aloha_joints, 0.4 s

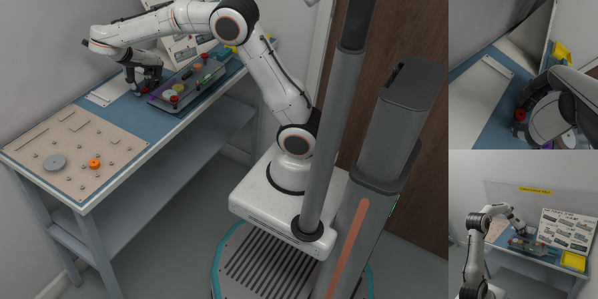R joints -13 28 86 -65 93 87, 658 3 16, 0 0 -100, -1 -100 0, 33, tips 21 40 177, 34 94 178, 9 94 178, -14 58 87, -31 55 80. Torso joints 384. Base. Camera -232 810 872, 40 -59 -70, -83 -56 0
[-0.230, 0.492, 1.505, -1.126, 1.632, 1.524, 0.24, 0.021, 0.040, 0.177, 0.034, 0.094, 0.178, 0.009, 0.094, 0.178, -0.014, 0.058, 0.087, -0.031, 0.055, 0.080, 0.384, 0.000, 0.000, 0.000]

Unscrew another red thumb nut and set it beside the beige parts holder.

[-0.230, 0.454, 1.443, -1.162, 1.740, 1.418, 0.26, 0.021, 0.038, 0.177, 0.034, 0.094, 0.178, 0.009, 0.094, 0.178, -0.014, 0.056, 0.093, -0.030, 0.056, 0.084, 0.384, 0.000, 0.000, 0.000]
